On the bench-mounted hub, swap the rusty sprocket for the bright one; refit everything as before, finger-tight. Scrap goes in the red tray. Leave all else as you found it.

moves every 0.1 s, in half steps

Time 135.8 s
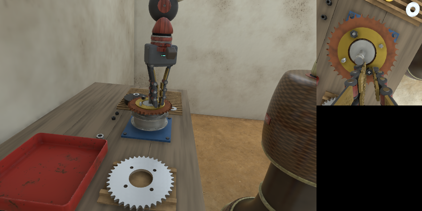C524 R504559392500600500590500544013e579416394

R502494502498386500500
R502494502498382500500
R502494502500380500500
R504494501500378502500
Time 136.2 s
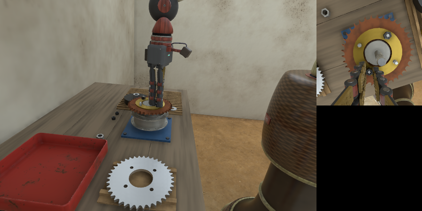C524 R504559391500600500529500596013e579416394

R504494501500380500500
R504494501500380500500
R504494501500380500500
R504494501500380500500
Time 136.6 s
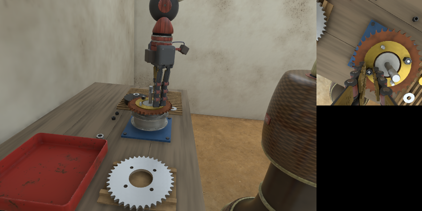C524 R504559391499600500448500586013e580415394

R502494502500380500500
R503494504500380500500
R503494504500380500500
R503494504500380500500
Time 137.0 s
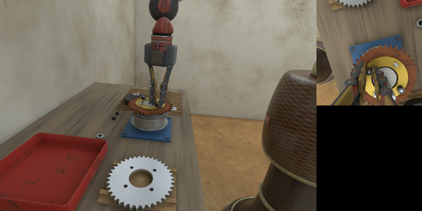C524 R504559391500600500402500519013e580416394

R503494504500380500500
R503494504500380502500
R503494504500380502500
R503494504500378502500
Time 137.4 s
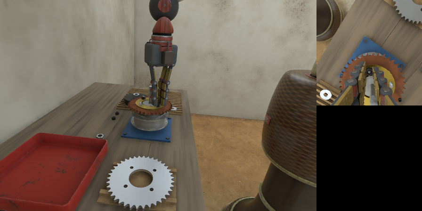C524 R504559391500600500420500440013e580416394

R503494504500378502500
R501494504500388502510
R500494502500426500509
hold
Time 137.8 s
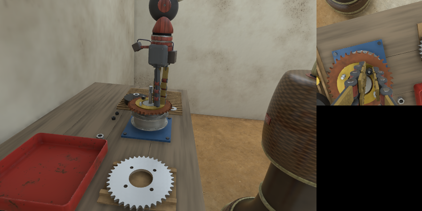C524 R504559391500600500472500404013e580416394

hold
hold
R502496502
R504498501500500502500
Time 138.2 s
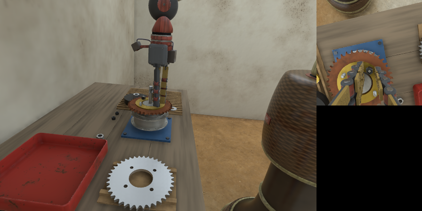C524 R504558392500600500473500404022e580416394

hold
R502496502500508500500
R502496502500546500500
R502498502500590500500
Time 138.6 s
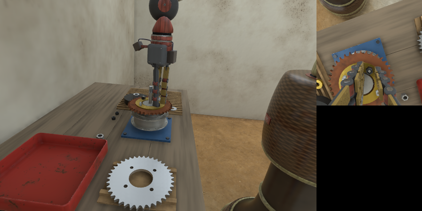C524 R504558392499600500454500411022e580416394

R502496502500614500500
R504496501500620500500
R502496502500620500500
R504498501500620500500
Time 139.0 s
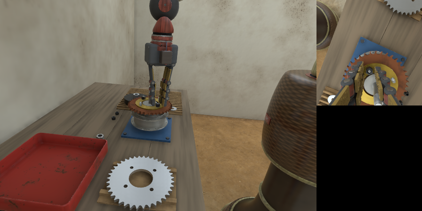C524 R504558392499600500403499474022e580415394

R502496502500620500500
R502496502500620500500
R502496500500620500500
R502496500500620500500
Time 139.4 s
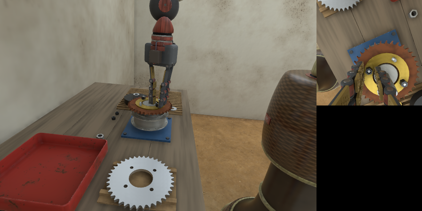C524 R504558391499600500416499554022e580415394

R502496502500620500500
R502496502500620500500
R502496502500620500500
R502496502500620500500
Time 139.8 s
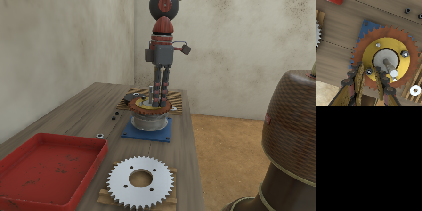C524 R504558391499600501484499599022e580416394

R502496502500620500500
R504496501498620500500
R504496501498620500500
R502496502500620500500
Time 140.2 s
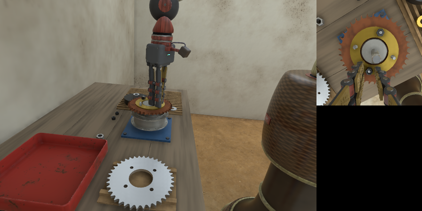C524 R504558392499600500563500578022e580415394

R502498502500620500500
R502498500500614500487
R504496501500574500500
R502494502500530500500
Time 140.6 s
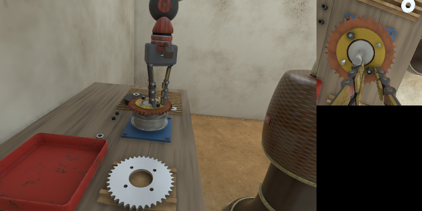C524 R504558391500600500597500525020e580416394

R502496502
hold
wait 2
R502498502500500500495
hold
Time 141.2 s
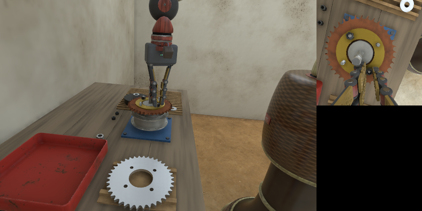C524 R504558392500600500597500524013e580416394

hold
hold
hold
hold
R502496502500454500500
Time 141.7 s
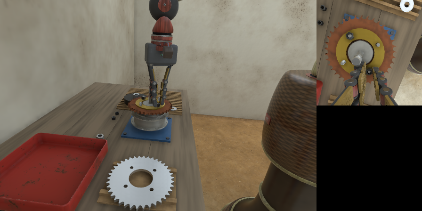C524 R504558392500600500597500524013e580416394

R502496502500408500500
R502496502500382500500
R502496502500380500500
R502496502500380500500
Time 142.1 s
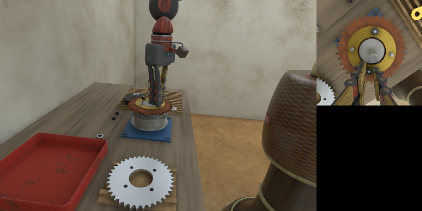C524 R504558391500600500557500582013e580416394

R502496502500380500500
R502496502500380500500
R502496502500380500500
R502496502500380500500
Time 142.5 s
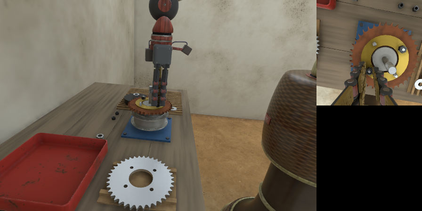C524 R504558391500600500477500597013e580416394

R502496502500380500500
R502496502500380500500
R502496502500380500500
R503496504500378500500
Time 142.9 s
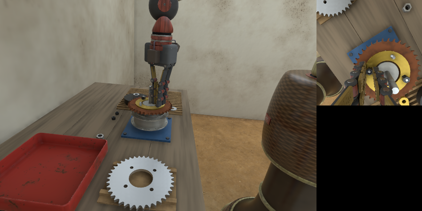C524 R504558391500600500413500548013e580416394

R503496504500378500500
R503496504498380500500
R503496504500380500500
R503496504500380502500
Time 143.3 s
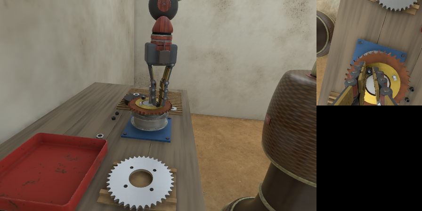C524 R504558391500600500406500467013e580416394

R503496504500380502500
R503496504500380502500
R502496502500388500510
R502496502500426500509
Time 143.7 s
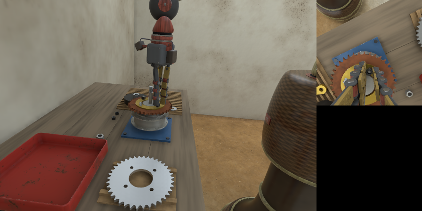C524 R504558391500600500460500408013e580416394

hold
R500496502500494502500
hold
hold
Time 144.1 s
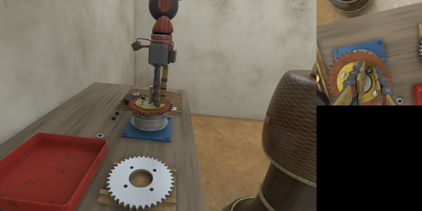C524 R504558391500600500473500404020e580416394

R504498501
hold
R504496501500508500500
R502496502500546500500
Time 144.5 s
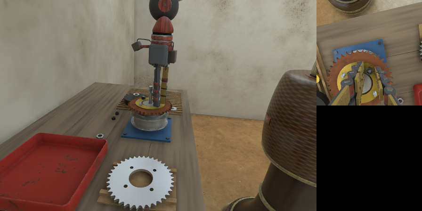C524 R504558391500600500471500404022e580416394

R502496502500588500500
R502496502500612500500
R502496502500616500500
R502496502500616500500
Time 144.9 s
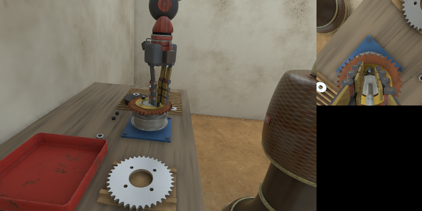C524 R504558392500600500417500444022e580416394

R502496502500616500500
R502496502500616500500
R502496502500618500500
R502498502500618500500
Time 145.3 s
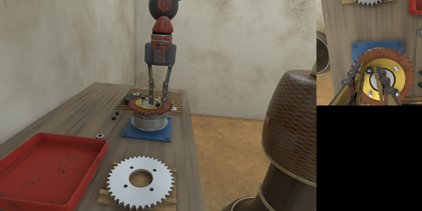C524 R504558392500600500402500522022e580416394

R502496500500616500500
R504496499500616500500
R504496501500616500500
R504498501500616500500
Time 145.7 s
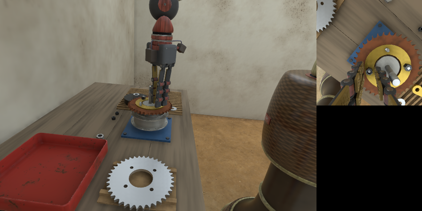C524 R504558391499600500449500586022e580416394

R502496502500616500500
R502496502500618500500
R502496502500618500500
R503496504500616500500
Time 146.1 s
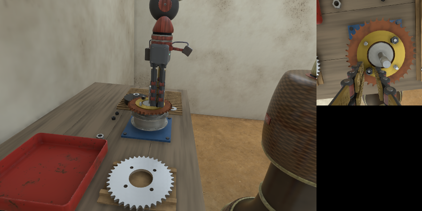C524 R504558391499600500528500596022e580416394

R505496503500608500487
R505496503500572500500
hold
R502496502500506500500
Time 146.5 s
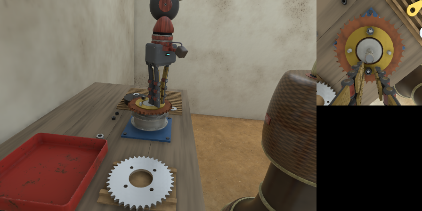C524 R504558392500600500572500570019e580415394

hold
hold
hold
R502496502500498500496
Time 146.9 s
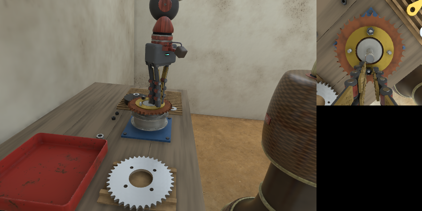C524 R504558392500600500572500569013e580415394

R502496502500492500504
R502496502500452500500
R502496502500410500500
R502496502500384500500
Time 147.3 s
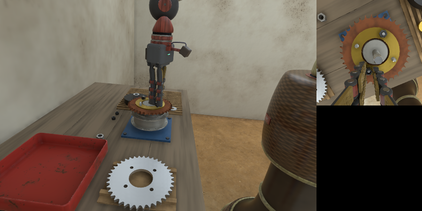C524 R504558392500600500538500592013e580416394

R502496502500380500500
R502496502500378500500
R502496502500378500500
R502496502500378500500
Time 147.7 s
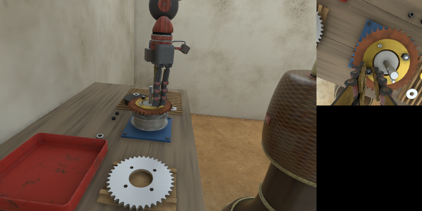C524 R504558392499600500456499590013e580416394

R502496502500378500500
R502496502500378500500
R502496502500378500500
R502496502500378500500
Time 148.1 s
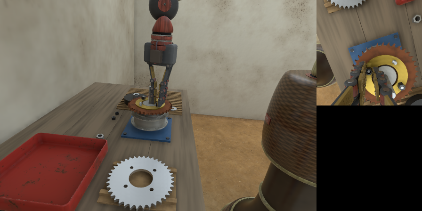C524 R504558391499600500403499526013e580416394

R502496502500378500500
R502496502500378500500
R502496500500386500500
R502494502500426500500
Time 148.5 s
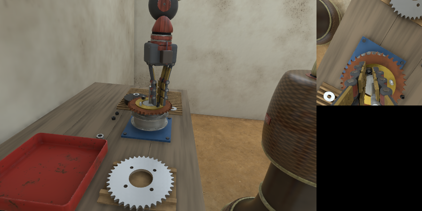C524 R504558391500600500414500448013e580416394

R502492502500470500500
hold
Re488496500
hold
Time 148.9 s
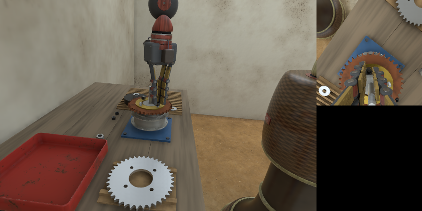C524 R504558391500600500417500444013e580415394

hold
hold
R502484502
R502470502
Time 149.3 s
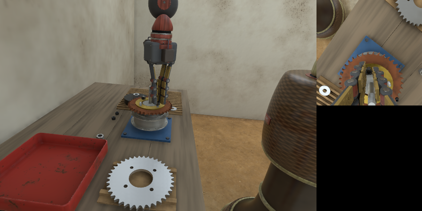C524 R504556391500600500417500444013e580415394

R502446502
R502430502500502500500
R496416503500520500500
R483418505500542500500
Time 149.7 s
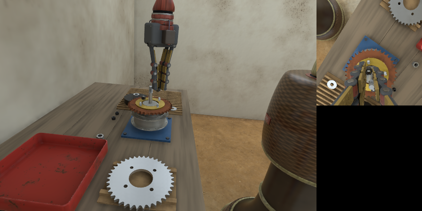C524 R503542392499600500413500451013e585408394

R453452510500566500500
R422494518500582500500
R403524523500592498500
R397532524500594500500
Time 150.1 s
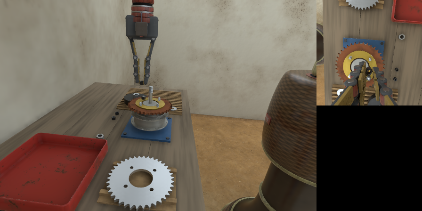C524 R487542395501600500400501507013e577414395

R403532523500594502500
R412532522501594504500
R424540519501594504500
R434552518501594504500
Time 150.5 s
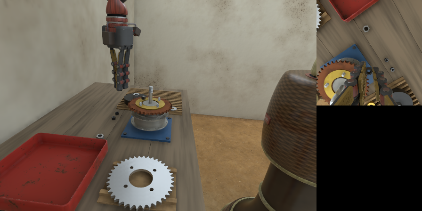C524 R469550399501600500425501566013e564430398

R446564514501594504500
R457574512500594502500
R473584507500594502500
R485592505500590502500
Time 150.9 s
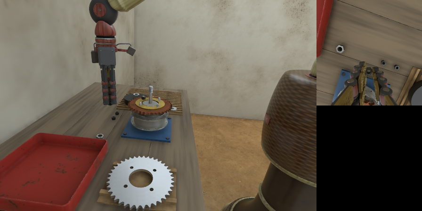C524 R460566401501600500481500598013e555447399

R494592503501576504500
R500586502500558502500
R504568501500532502500
R504548501500512502500
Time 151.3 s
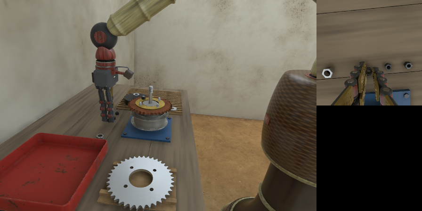C524 R460582401500600500516500599013e551459399

R504524501
R506510501
R504500499
hold
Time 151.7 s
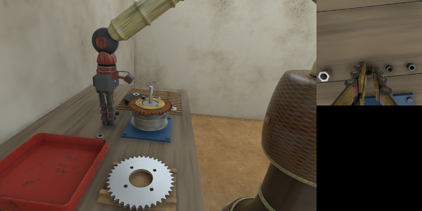C524 R460585401499600500516500599013e551461399

hold
R502498502500500500510
R502498502500500500509
hold
hold
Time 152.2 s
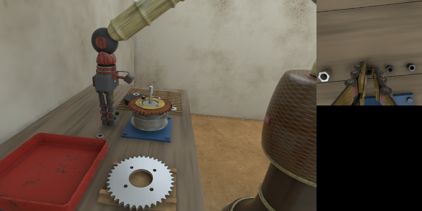C524 R460585401500600500516500599013e551461399

hold
hold
hold
hold
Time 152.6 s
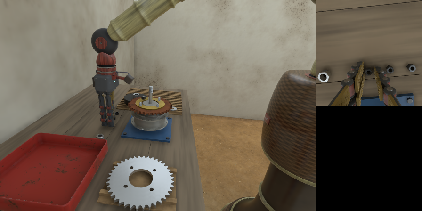C524 R460585401500600500516500599022e551461399

hold
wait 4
R504494501
hold
hold
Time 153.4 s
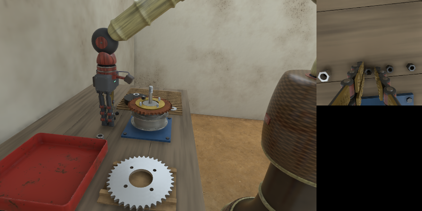C524 R460585401500600500516500599022e551461399

hold
R504478499
R504456499500504500500
R504426501500524500500
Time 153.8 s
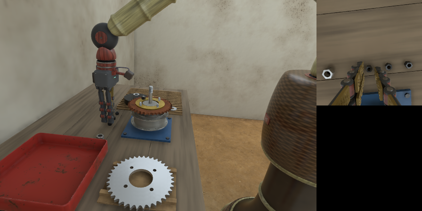C524 R460580401500600500518500598022e552458399

R509414503500550500500
R513406504500574500500
R523408506500588500500
R536414508500594500500
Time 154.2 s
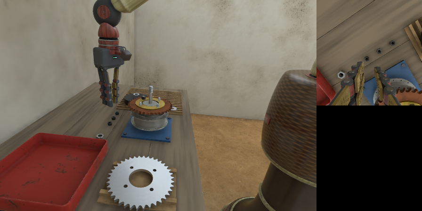C524 R463562402499600501565500576022e556445399

R544418510500596498500
R557426514498596498500
R568430516498596498500
R578436519500594498500
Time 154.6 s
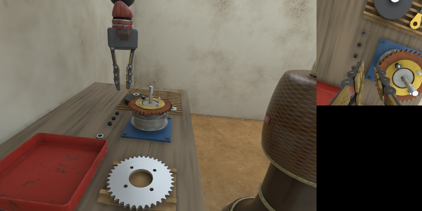C524 R475548404499600500598501519022e566428400

R582440518500594498500
R580452516500596498500
R572468516500592498500
R549514512500574498500
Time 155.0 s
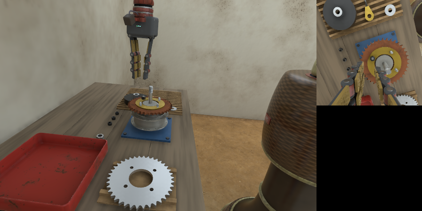C524 R490540407498600500590502456022e578414402

R524558508500552498500
R509580503499528496500
R500570502
R502550502
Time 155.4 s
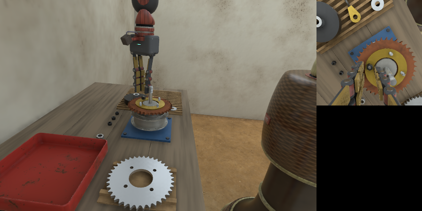C524 R490555408500600500581500441022e574420402

R506532501
R506516501500500502500
R504508501500500502487
hold
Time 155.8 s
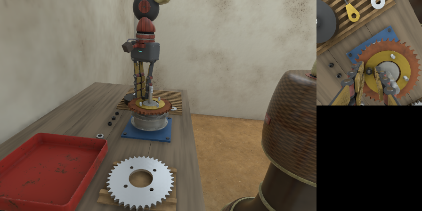C524 R491559408500600500581500441022e572422402

hold
hold
hold
hold
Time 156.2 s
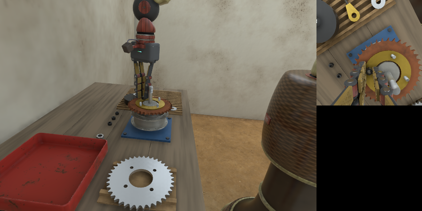C524 R491559408499600500581500441013e572423402

hold
R502496502500500500495
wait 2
R502496502500458500500
R502494502500416500500
